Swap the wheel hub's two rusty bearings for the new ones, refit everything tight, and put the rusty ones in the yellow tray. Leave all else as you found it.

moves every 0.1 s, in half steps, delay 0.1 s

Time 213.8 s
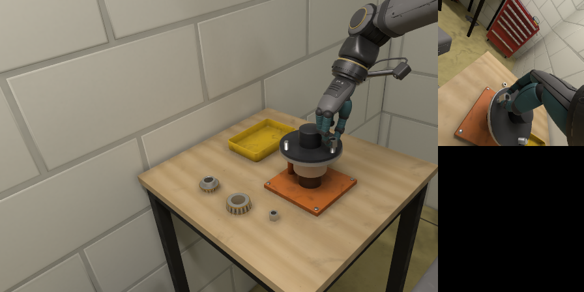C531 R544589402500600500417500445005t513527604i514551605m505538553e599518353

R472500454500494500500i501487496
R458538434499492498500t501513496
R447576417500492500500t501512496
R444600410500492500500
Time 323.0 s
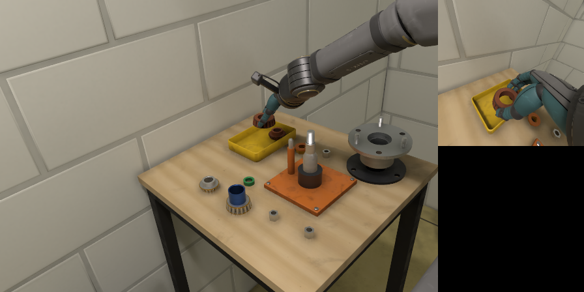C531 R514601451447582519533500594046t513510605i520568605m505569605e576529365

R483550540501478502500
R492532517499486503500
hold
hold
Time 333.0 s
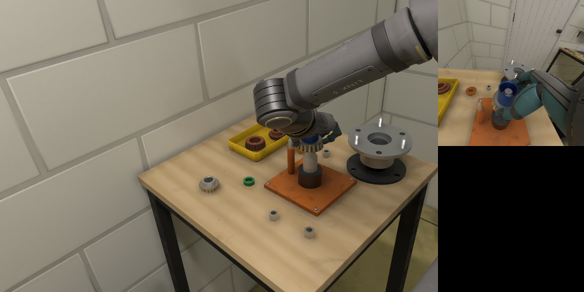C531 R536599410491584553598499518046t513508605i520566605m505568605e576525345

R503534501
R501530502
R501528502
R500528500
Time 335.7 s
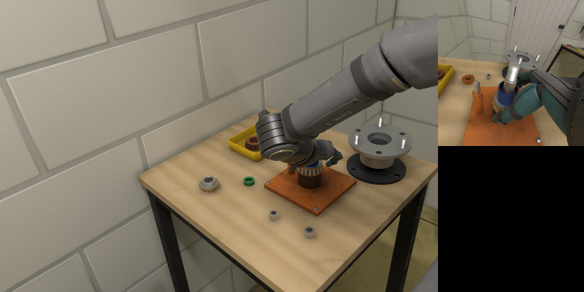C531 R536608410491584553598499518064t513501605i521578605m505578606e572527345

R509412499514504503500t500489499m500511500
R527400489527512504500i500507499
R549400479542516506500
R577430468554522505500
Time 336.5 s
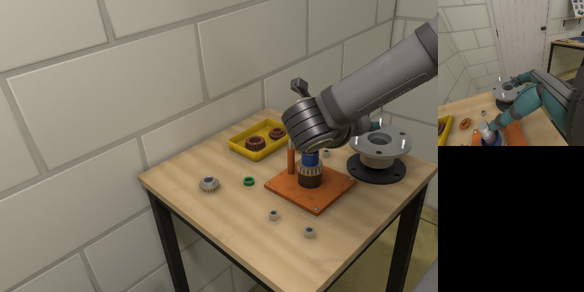C531 R554589403499554584600500501080t513489603i520589604m505589606e586520342

R588612477553522496500
R570606494545520496500
R555590507539516498500
R538564520528514498500
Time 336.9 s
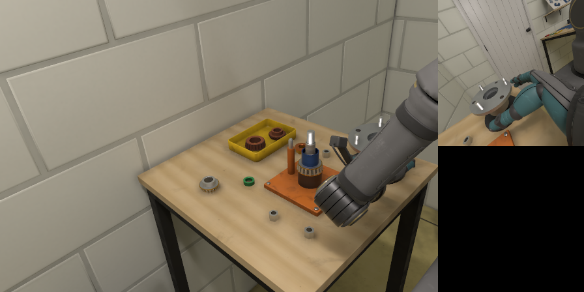C531 R569608400512523597599499488080t513489603i520589604m505589606e567532334

R524542525521510498500
R512520521
hold
hold
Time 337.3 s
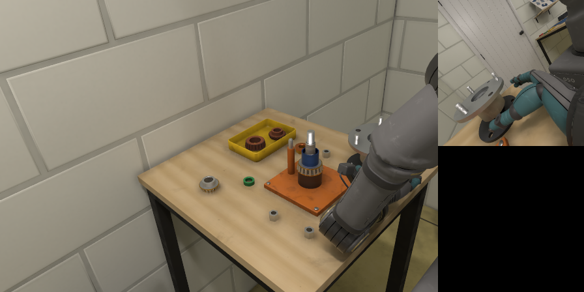C531 R572613403516514598599500484080t513489603i520589604m505589606e559539333

R501500502500500500500
hold
hold
hold
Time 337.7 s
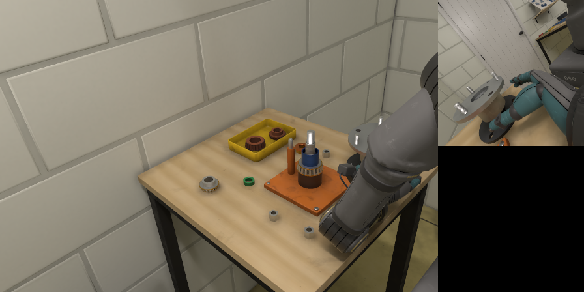C531 R572613403516514598599500484080t513489603i520589604m505589606e559539333

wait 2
R503500527
R507502550
R511502574
R513502580
R512500572
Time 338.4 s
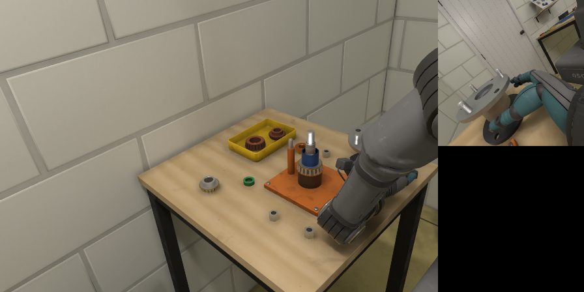C531 R574613413516514598599500483080t513489603i520589604m505589606e556541338

R511498555t500508502i500497501m500498500
R506498534t500513502i500492501m500492500
Rt500516501i500488501m500489500
Rt500512500i500489500m500489500
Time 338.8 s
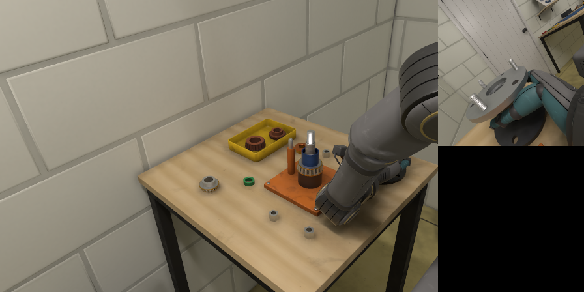C531 R575613420516514598599500484074t513498605i520583606m505585606e555543341

Ri500503500m500489500
Rt500506501i500498501m500498500
Rt501523499i499489501m500491499
Rt502538494i499479500m500483498
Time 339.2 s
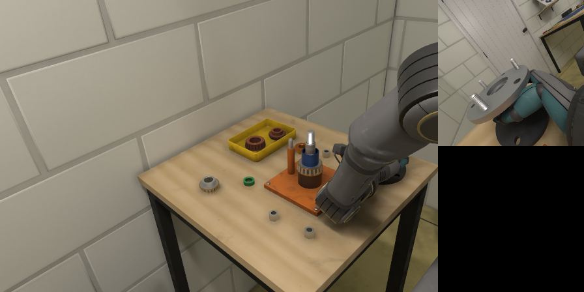C531 R575613420516514598599500484065t513502605i520580606m505580606e555543341

Rt503542491i499479500m500480497
Rt503542490i499479499m500478496
hold
hold
hold
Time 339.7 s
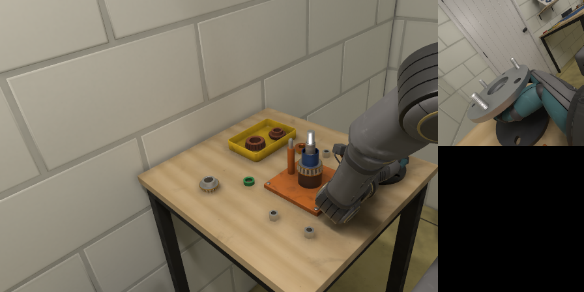C531 R575613420516514598599500484062t513504605i520579605m505579605e555543341

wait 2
R501482502
R500462500
R492438498
R479424494500498500500e549450487
R449412488
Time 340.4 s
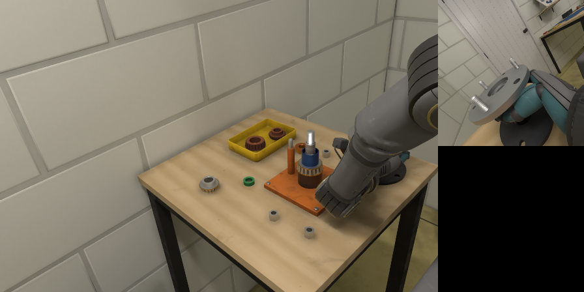C531 R574607420516514598599500484062t510504604i520579605m505579605e560537340

R420404481t507541491
R394402475502498499500
R383404472502496499500
R380412472
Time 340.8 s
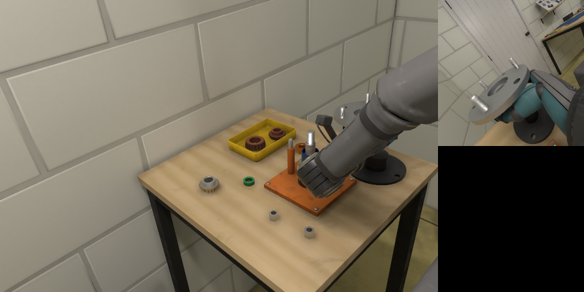C531 R558590416515514598599500485062t512504605i520579605m505579605e567531338

R384422474502496499500
R395444476
R412466480
R441496487502498499500
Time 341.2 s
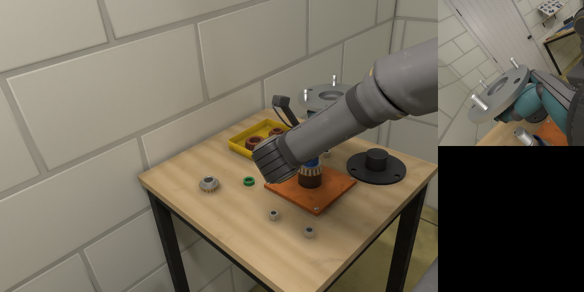C531 R540579412514514598599499486062t512504605i520579605m505579605e564533337

R465516494
R484520498500498500500
R496512501
hold
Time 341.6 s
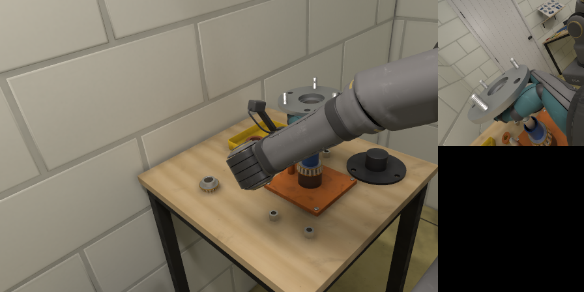C531 R535582411513513598599499487062t512504605i520579605m505579605e561537336

R503498501500498500500
hold
hold
R501498502
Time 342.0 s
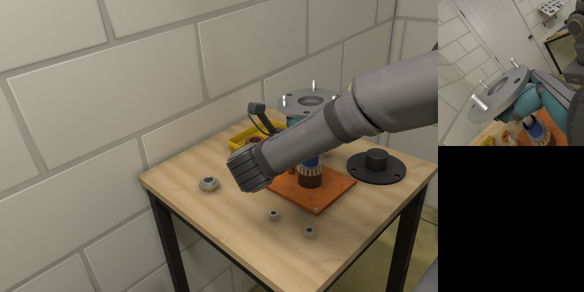C531 R535582411512513598599499488062t512504605i520579605m505579605e561536336

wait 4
R504498502
hold
hold
Rt506542490
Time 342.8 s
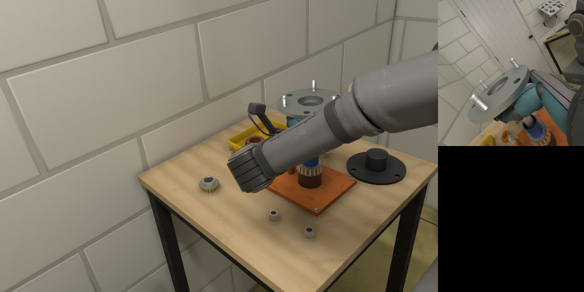C531 R535582411512513598599499488062t512504605i520579605m505579605e561536336

hold
hold
R502510499501500502500
R502524499503502501500e484518491
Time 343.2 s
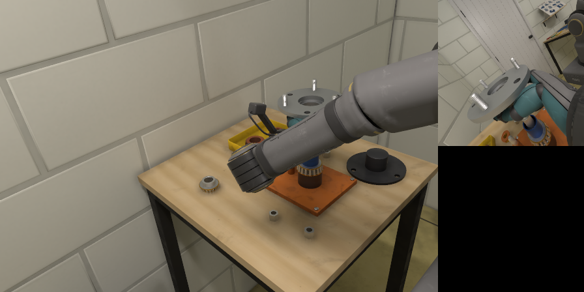C531 R535582411512513598599499488062t513504605i520579605m505579605e561537336

R502540499
R500548500503500501500
R501554502
R501556502
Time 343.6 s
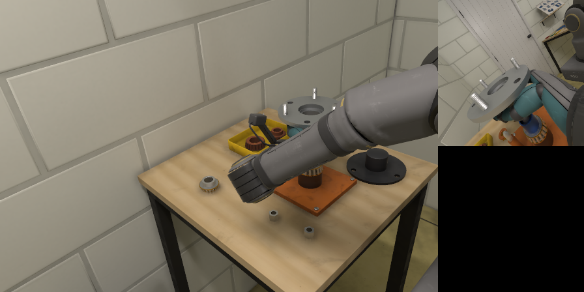C531 R535589410512511599599500488062t513504605i520579605m505579605e557541335

R503554501
R503546501
R503530501
R501514502
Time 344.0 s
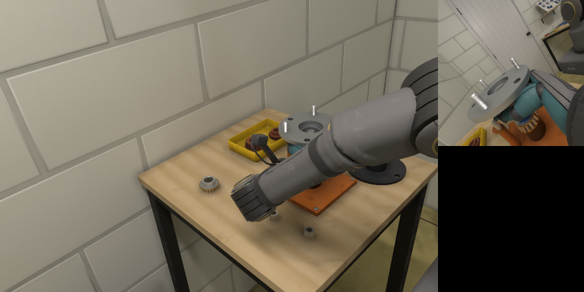C531 R535598411512511599599500488062t513504605i520579605m505579605e553545335

hold
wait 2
R503498501
R503502501499500498500
R503506501498500497500
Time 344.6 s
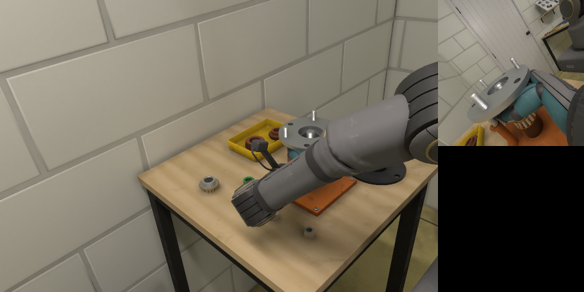C531 R535599411512511599599500488062t513504605i520579605m505579605e553546335

R501510502
R501510502
R501510502
R501510502
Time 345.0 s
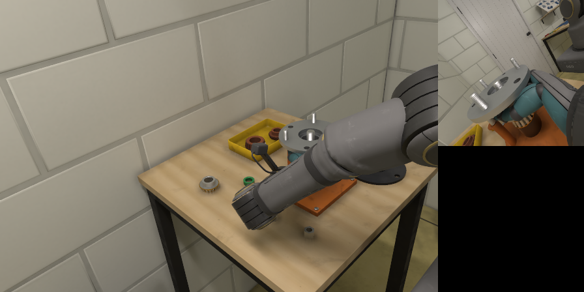C531 R535601411512512599599498488062t513504605i520579605m505579605e552547336

R501512502
R503512501
R503512501
R503510501
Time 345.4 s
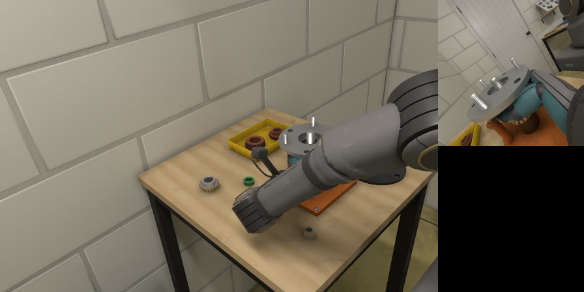C531 R535603411512512599599498488062t513504605i520579605m505579605e551549336

R501510502
R501510502
R501512502
R500512500
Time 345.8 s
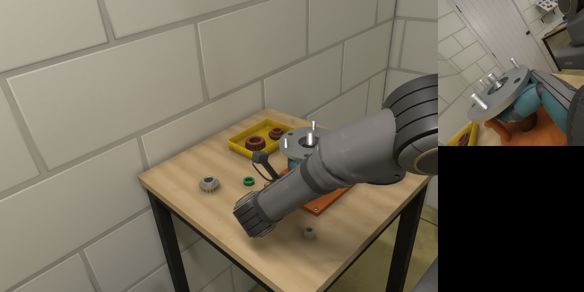C531 R535606411512512599599498488062t513504605i520579605m505579605e550550336

R502510499t504541490m499479497
R502510499
R503506501
hold
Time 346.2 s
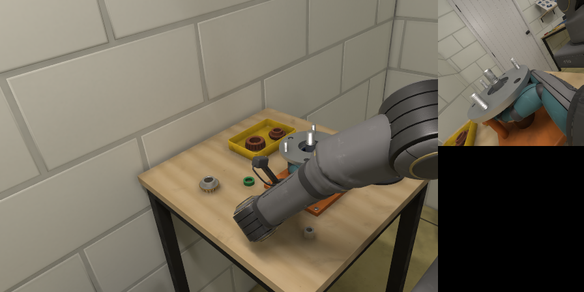C531 R535608410512512599599498488062t513504605i519579605m504579605e550551336

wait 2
R501498502
hold
Rt502541490m500479497
hold
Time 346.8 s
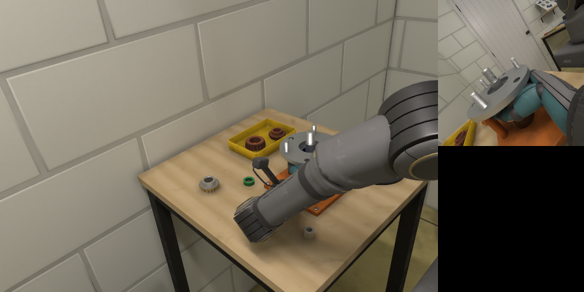C531 R535608410512512599599498488062t514504605i520579605m504579605e550551336

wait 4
Rt501534494i500483500m500483498
R501502502t500513500i500494501m500493500
Rt500499500i500501500m500501500
Rt500499500i500501500m500501500
Rt500499500i500502500m500502500
Rt500499500i500502500m500502500
Rt500496499i500505500m500505500
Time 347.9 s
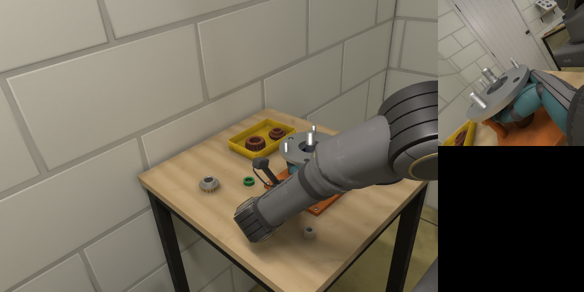C531 R535608410512512599599498488069t514501604i520582605m505582605e550551336

Rt499488498i500507499m500508500
Rt499487498
Rt499491499m501504500
Rt500497500
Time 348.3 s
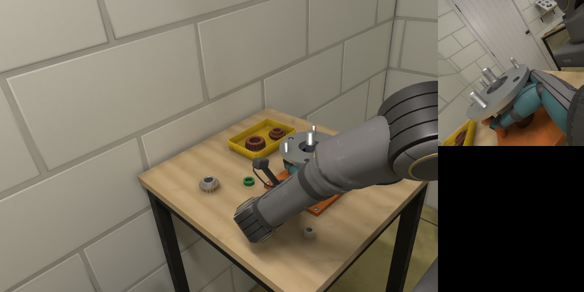C531 R535608410512512599599498488080t513488603i520589604m505589605e550551336

hold
hold
R498500482t500501500
R495500460
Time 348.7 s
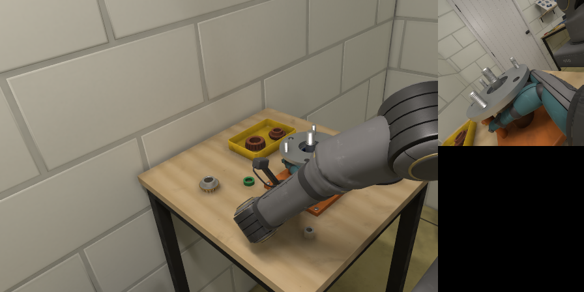C531 R535608409512512599599498488080t513489603i520589604m505589605e550551336

R493500435
R491498422t500507501i500495501m500497500
R493496421t500513501i500489501m500491500
R493492428t500517501i500486501m500488500
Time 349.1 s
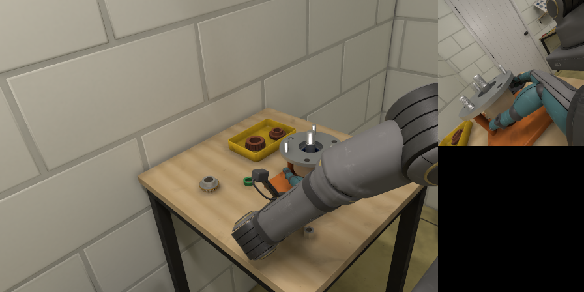C531 R534608396512512599599498488072t513498604i520581606m505584605e551550331

R496472450t499514501i500488500m500488500
R497446471t499507500i500489500m500488500
R498418487t500506500i500496500m500488500
R501402494t500505500i500496500m500495500
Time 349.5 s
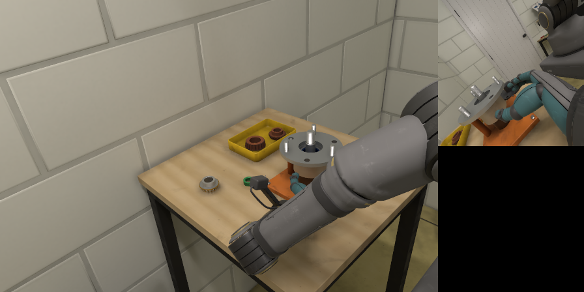C531 R533601391512512599599498488050t512508604i520570606m505571605e555545329

R502394499i500497500m500495500e544446502
R501396502t500509499i500494499m500497499e544452502
R501408502t500501500i500498500m500498500
R501428502t501510498i500495499m500494499
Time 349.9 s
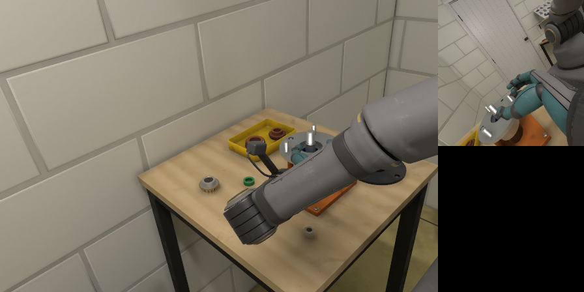C531 R533584390512512598599498488038t513515604i520566605m505566605e562537330

R501454502t500497500i500501500m500500501
hold
hold
hold
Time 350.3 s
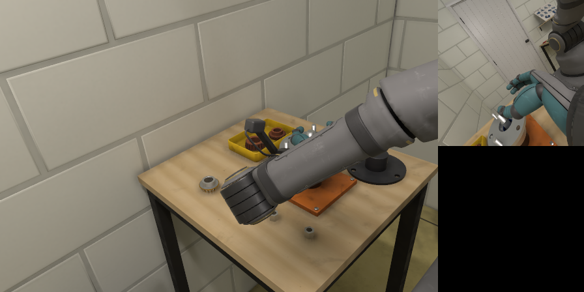C531 R533578390512512599599498488041t513513604i520566605m505566606e565534330

hold
R501500504
R496498508500496500500
R486496519501488502500
R474492529501480502500
R463486542503470501500
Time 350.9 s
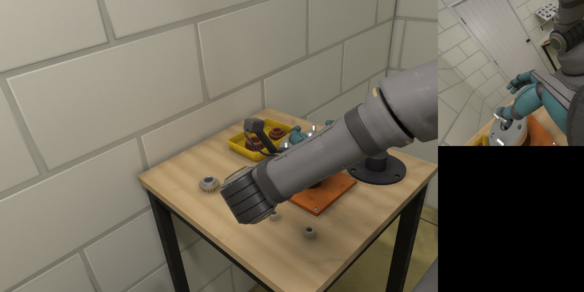C531 R531578392509512599600499491041t513512604i520566605m505566606e565534331

R453476553505464497500
R445464561511458491500
R436454567514452486500e509488518
R426444569517446479500e512486521
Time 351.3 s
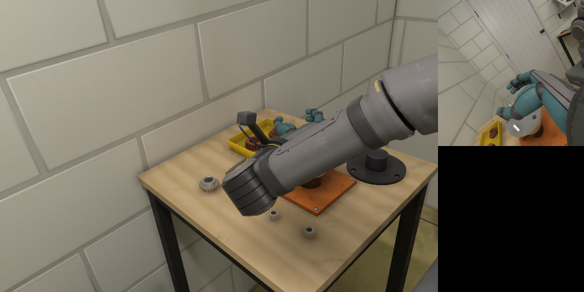C531 R521573402486507599599495515041t513512604i520566605m505566606e566533332

R415438567517442472500e514484524
R404434562520436465500e516484523
R395432551523432456500e517482525
R389434538528430448500e519482525
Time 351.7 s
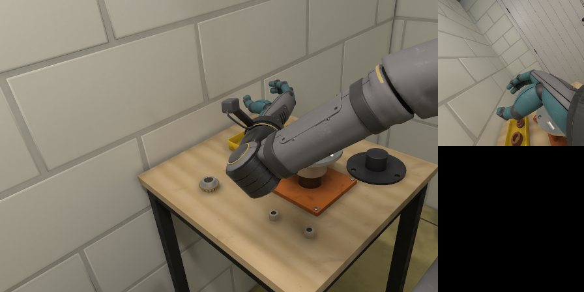C531 R505562412454503589585474545041t513512604i520566605m505566606e568530336

R386440523531428438500e522482526
R387454508535428431500e525482527
R393468492540430420500e528482527
R403488478546432414500e528482527
